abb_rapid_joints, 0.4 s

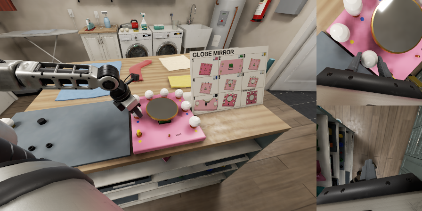R joints 118 109 -115 138 -103 93 -121, 271 -401 1012, 15 -9 -98, -50 -87 0, 0. L joints 93 81 -107 126 73 -61 29, 394 299 969, 32 -12 -94, -34 -94 0, 45. Torso joints 472. Base. Head 28 43. Camera 113 39 1350, 65 34 -68, 47 -88 0
T_ROB_R: MoveAbsJ [118.1,109.2,-114.9,137.8,-103.4,92.6,-120.7], vmax, fine, tool0;
T_ROB_R: g_MoveTo 0.0;
T_ROB_L: MoveAbsJ [93.5,80.6,-106.9,126.0,72.7,-61.2,29.3], vmax, fine, tool0;
T_ROB_L: g_MoveTo 45.0;
Set_torso [471.8];
Set_base [0.0,0.0,0.0];
Set_head [28.0,42.9];

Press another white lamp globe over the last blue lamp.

T_ROB_L: MoveAbsJ [93.0,80.5,-107.1,125.9,72.2,-60.7,29.5], vmax, fine, tool0;
T_ROB_L: g_MoveTo 35.1;
